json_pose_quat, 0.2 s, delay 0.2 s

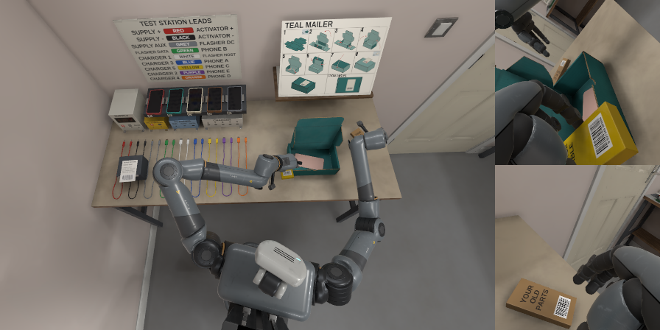R 749 -355 948, 22 16 -96, 63 -78 2, 82, tips 17 -3 124, 28 96 125, 6 96 125, -17 96 121. L 522 -1 948, 31 7 -95, -46 89 -8, 33, tips 16 -12 124, 26 -76 125, 6 -45 64, -13 -42 57. Base. Camera 67 38 1940, 39 13 -91, 23 -97 -3
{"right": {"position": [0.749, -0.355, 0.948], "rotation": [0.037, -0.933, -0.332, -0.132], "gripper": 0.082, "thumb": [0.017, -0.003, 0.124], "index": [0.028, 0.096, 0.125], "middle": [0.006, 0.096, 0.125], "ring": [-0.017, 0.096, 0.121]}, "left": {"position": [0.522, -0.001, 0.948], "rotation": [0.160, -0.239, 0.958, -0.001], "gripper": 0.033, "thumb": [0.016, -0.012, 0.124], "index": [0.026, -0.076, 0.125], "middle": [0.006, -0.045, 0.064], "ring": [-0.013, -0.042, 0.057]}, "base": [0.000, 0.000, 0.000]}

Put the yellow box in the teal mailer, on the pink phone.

{"right": {"position": [0.749, -0.356, 0.948], "rotation": [0.038, -0.933, -0.332, -0.132], "index": [0.028, 0.095, 0.125]}, "left": {"position": [0.569, -0.092, 0.949], "rotation": [0.161, -0.234, 0.959, -0.006], "gripper": 0.018, "thumb": [0.018, -0.026, 0.122], "index": [0.025, -0.063, 0.123], "middle": [0.006, -0.044, 0.064], "ring": [-0.013, -0.041, 0.057]}}
